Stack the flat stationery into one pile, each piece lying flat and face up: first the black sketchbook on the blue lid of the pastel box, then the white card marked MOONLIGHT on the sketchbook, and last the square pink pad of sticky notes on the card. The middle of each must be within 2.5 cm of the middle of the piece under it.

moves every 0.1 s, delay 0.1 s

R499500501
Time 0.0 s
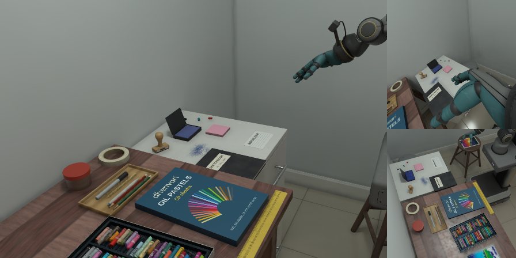C527 R570594504420556478500535594081t513490603i518589604m503590605e666535441

R489509503502500499500
R472523507504500497500
R463531509505500495500
R464530509505500496500
R471525507504500497500
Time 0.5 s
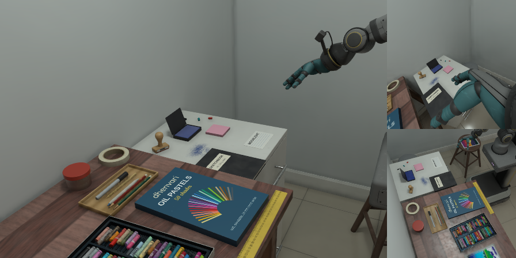C527 R560602507423561481501530595081t513490603i518589604m503590605e653531448

R475522506504500498500
R477520505503500498500
R480516504503500498500
R483513503502500498500
R486511503502500498500
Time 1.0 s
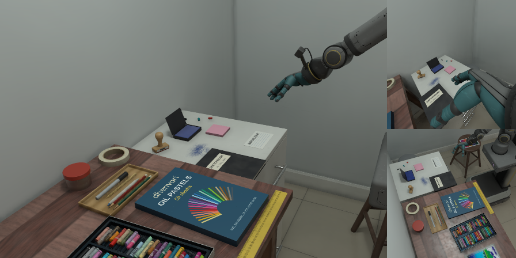C527 R551611509425564485502525597081t513490603i518589604m503590605e638530452

R486511503502500499500
R486511503502500499500
R486511503502500499500
R485513504502499498500
R478519505503499497500
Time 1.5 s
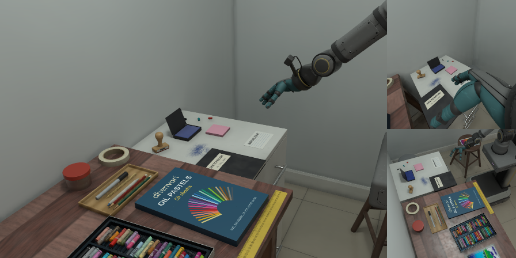C527 R544615510426566487502522597081t513490603i518589604m503590605e629531453

R469527507504499496500e451517496
R460535508506500495500e439527493
R454541510506500495500e434536491
R451544511507500495500e436544491
R450545511507500494500
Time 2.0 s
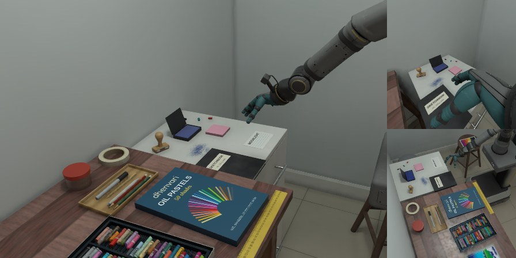C527 R528630513431572492503514599081t513490603i518589604m503590605e604543450

R449545511508500494500
R448544510508500494500
R448543511508499495500
R448543511508499495500
R452539510508499495500
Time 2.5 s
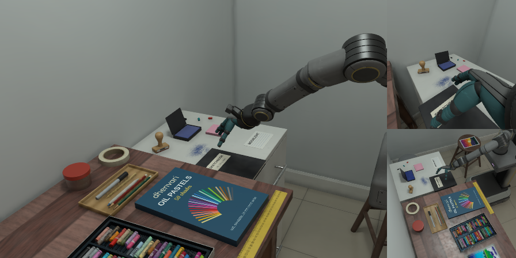C527 R506650518438579500503503600081t513490603i518589604m503590605e584570447

R461533508507500496500
R468525505505499497500
R473523503504499497500e493542516
R478517503504499498500e496528521
R486510502e498515516
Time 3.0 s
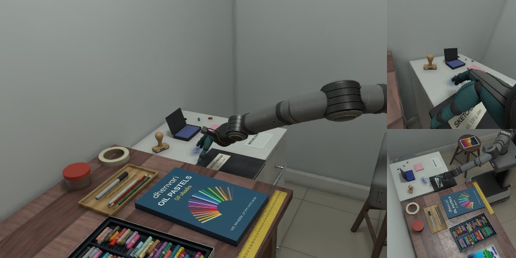C527 R491663521443582505502495600081t513490603i518589604m503590605e578593453

hold
hold
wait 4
R501499501
hold
hold
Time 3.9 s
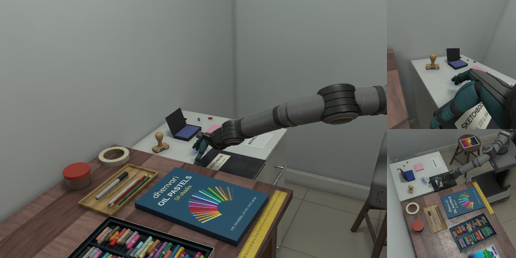C527 R490663521443582507502494600081t513490603i518589604m503590605e578594454

R500499501
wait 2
R501501500
R501507500e500507500
R501515500e500515500
R500521501e501521500
R500518501e500519500
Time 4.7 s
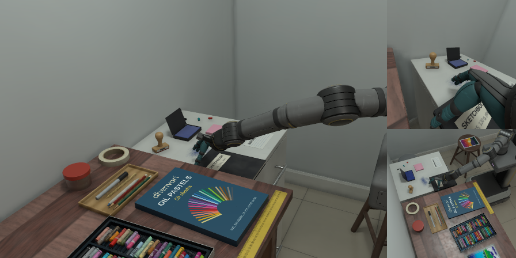C527 R490667521443582507502494600081t513490603i518589604m503590605e578598455

R500511501e500512501
Re501504500
hold
hold
hold
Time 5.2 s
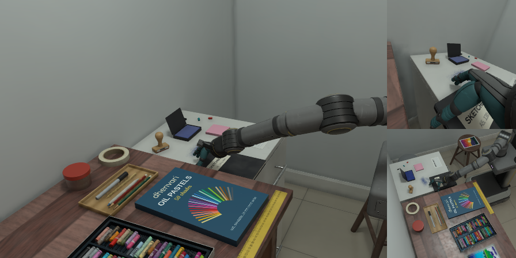C527 R490670521443582507502494600081t513490603i518589604m503590605e578601455

R499506502
R498511502
R502511500
R509505495
R519501489
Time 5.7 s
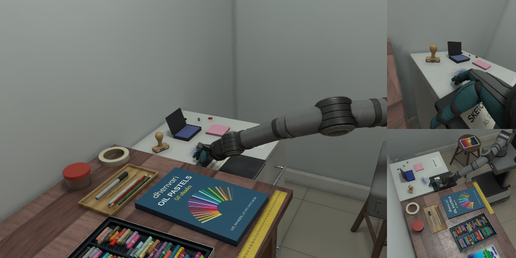C527 R490674521443582507502493600081t513490603i518589604m503590605e578602455

R524499485e502478477
R520499489e503481483
R511500494e501490493
Re501497498
hold
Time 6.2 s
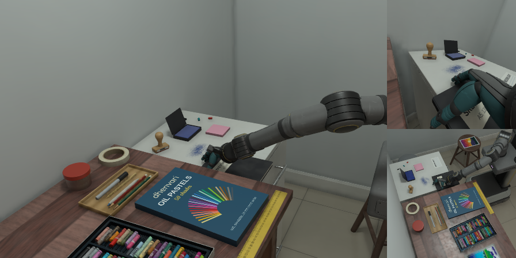C527 R497673517443582507502493600081t513490603i518589604m504590605e579597449

hold
Rm499499500
R501497500t500502501i500498501m499496500
R501486500499501500500t500508501i500492501m500491500
R504472500t500512501i500489501m500487500
R513463497496504503500t500511501i500488500m500488500
